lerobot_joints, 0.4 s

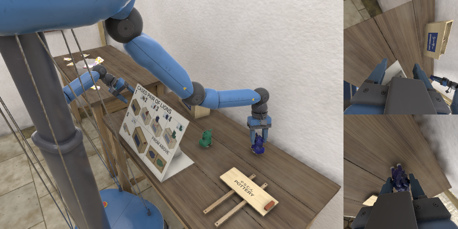R joints 51 34 52 -13 -83 -77, 393 -676 77, -15 -17 -97, 47 -88 8, 46. L joints -14 -18 121 24 -72 39, 402 47 143, 38 -49 -78, 30 -73 61, 72. Torso joints 775. Base. Camera -512 -655 803, 74 36 -57, 42 -91 -2
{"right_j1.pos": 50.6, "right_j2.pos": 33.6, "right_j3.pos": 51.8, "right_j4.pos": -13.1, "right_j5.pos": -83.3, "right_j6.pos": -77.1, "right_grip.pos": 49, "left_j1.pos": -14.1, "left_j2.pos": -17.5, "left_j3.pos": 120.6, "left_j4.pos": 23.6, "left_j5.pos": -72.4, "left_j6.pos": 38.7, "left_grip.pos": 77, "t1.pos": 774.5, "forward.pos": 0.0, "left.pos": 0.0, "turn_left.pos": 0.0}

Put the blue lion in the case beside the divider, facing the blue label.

{"right_j1.pos": 48.4, "right_j2.pos": 34.4, "right_j3.pos": 55.1, "right_j4.pos": -13.0, "right_j5.pos": -91.1, "right_j6.pos": -61.3, "right_grip.pos": 38, "left_j1.pos": -14.0, "left_j2.pos": -17.6, "left_j3.pos": 120.6, "left_j4.pos": 23.7, "left_j5.pos": -72.4, "left_j6.pos": 38.6, "left_grip.pos": 77, "t1.pos": 774.6, "forward.pos": 0.0, "left.pos": 0.0, "turn_left.pos": 0.0}
